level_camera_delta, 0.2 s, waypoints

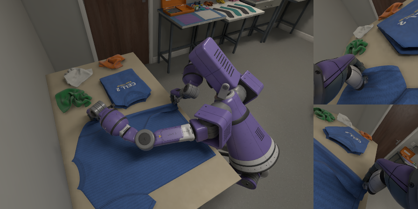R 126 835 804, -3 100 5, -48 -6 87, 0, tips 14 44 121, 19 59 125, 5 58 124, -12 54 122. L -351 884 700, -2 100 2, 71 2 -71, 0, tips 16 -50 117, 22 -60 123, 5 -61 123, -13 -63 122. Base. Camera 1697, 1 73 69, 100 -2 0

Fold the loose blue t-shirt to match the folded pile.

R500500500t506528484i501479491m500491496r500500500 L503504497500500499500t503487493i498517494m500509498r500505499 B500500500
